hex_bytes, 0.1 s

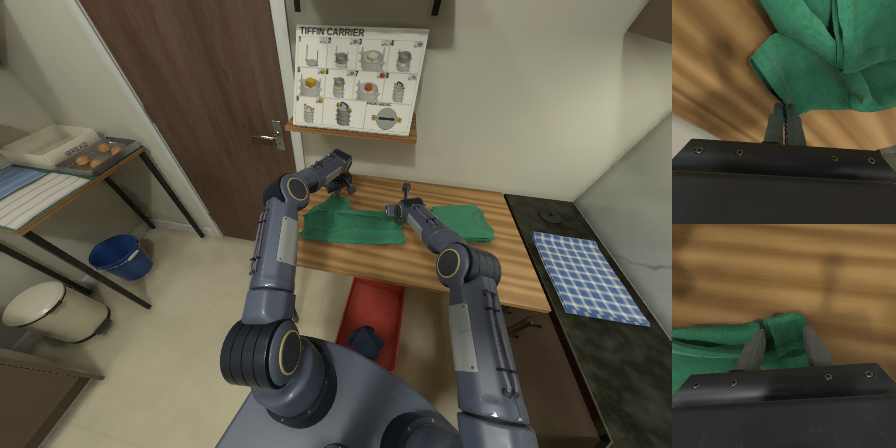R 250 693 665, 1 77 64, 100 0 -2, 46. L 2 666 761, -6 95 31, -87 10 -48, 2. Base. Head 29 49. Camera 718, 0 75 66, 100 0 0

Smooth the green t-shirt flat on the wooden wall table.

8128137D780080080095F800800800800800800FC7800800800800800
